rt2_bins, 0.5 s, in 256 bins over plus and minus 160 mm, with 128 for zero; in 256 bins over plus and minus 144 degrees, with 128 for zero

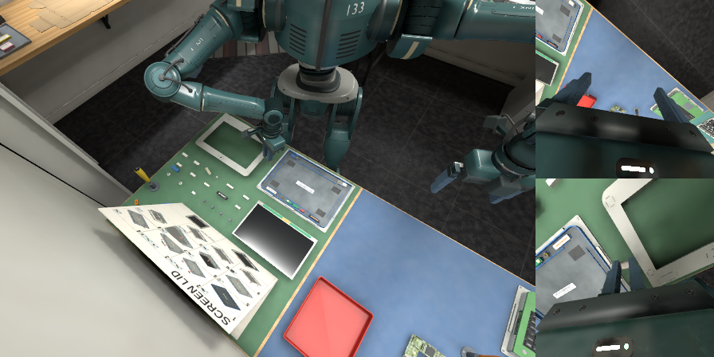R 276 -127 46, 12 -9 -99, -68 -73 -1, 15. L 437 368 291, 0 0 -100, 0 100 0, 110. Base. Camera 755 20 802, -45 -15 -88, -23 97 -4

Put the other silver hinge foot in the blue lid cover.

0 99 187 120 126 127 143 255 128 128 128 128 128 128 0 128 128 128
